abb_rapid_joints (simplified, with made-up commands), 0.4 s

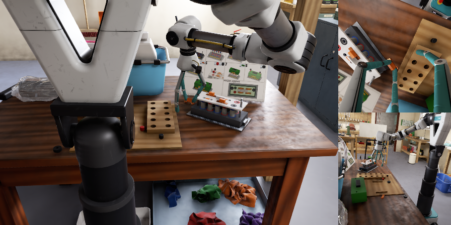R joints 46 43 -66 109 50 -91 -26, 546 -207 120, 12 -5 -99, 9 100 -4, 64, tips 0 -18 200, 68 39 201, -16 10 201. Torso joints 479. Base. Camera -447 -154 596, 88 2 -47, 3 -100 0
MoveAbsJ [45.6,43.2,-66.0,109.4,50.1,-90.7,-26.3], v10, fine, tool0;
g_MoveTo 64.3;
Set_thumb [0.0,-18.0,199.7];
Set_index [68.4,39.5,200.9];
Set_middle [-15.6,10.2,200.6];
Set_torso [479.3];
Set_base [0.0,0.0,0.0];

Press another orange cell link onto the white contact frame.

MoveAbsJ [42.5,53.6,-69.7,111.7,27.4,-81.9,-28.1], v300, fine, tool0;
g_MoveTo 49.3;
Set_thumb [0.0,-11.4,197.8];
Set_index [68.4,39.4,201.0];
Set_middle [-8.8,0.7,197.3];
